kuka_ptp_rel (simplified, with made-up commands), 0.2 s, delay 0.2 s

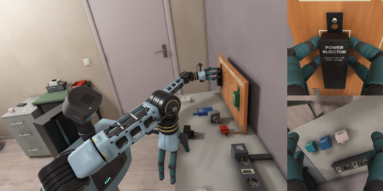R joints 140 3 -106 67 140 -100 -28, 410 33 226, 0 0 -100, 0 100 0, 112, tips 19 -66 131, 19 66 131, -19 66 131, -19 -66 131. L joints 153 104 -114 45 -58 40 -155, 383 872 193, 91 41 0, 41 -91 -1, 40, tips 18 27 130, 19 -29 131, -19 -29 131, -19 27 131. Torso joints 482. Base. Camera 625 -337 688, -54 72 -43, 84 50 -21

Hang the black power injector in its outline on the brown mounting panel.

R: PTP_REL {A1 0.14, A2 0.25, A3 0.05, A4 0.39, A5 0.03, A6 0.09, A7 0.12}
L: PTP_REL {A1 -0.50, A2 0.32, A3 1.06, A4 0.66, A5 -0.88, A6 0.13, A7 0.64}
L: GRIP(58.8)
L: SET_thumb({thumb_x 0.0, thumb_y 10.4, thumb_z 0.2})
L: SET_index({index_x 0.0, index_y -9.4, index_z 0.1})
L: SET_middle({middle_x 0.0, middle_y -9.4, middle_z 0.1})
L: SET_ring({ring_x 0.0, ring_y 10.4, ring_z 0.1})
